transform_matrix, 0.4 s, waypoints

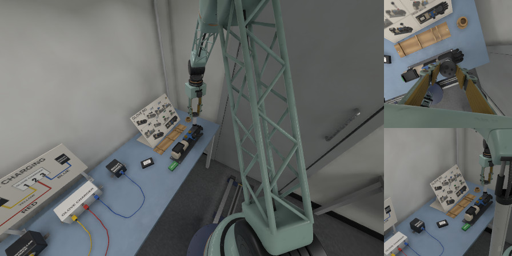R 812 -27 259, 0 1 -100, 25 -97 -1, 54. Base. Head -14 44. Camera 59 189 857, 70 -18 -69, -25 -97 0
matrix: 0.968 0.250 0.004 0.812 0.250 -0.968 0.006 -0.027 0.006 -0.005 -1.000 0.259; gripper: 0.054
base: 0.000 0.000 0.000
head: -0.252 0.764

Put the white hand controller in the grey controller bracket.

matrix: 0.970 0.244 0.000 0.812 0.244 -0.970 0.003 -0.027 0.000 -0.003 -1.000 0.256; gripper: 0.044
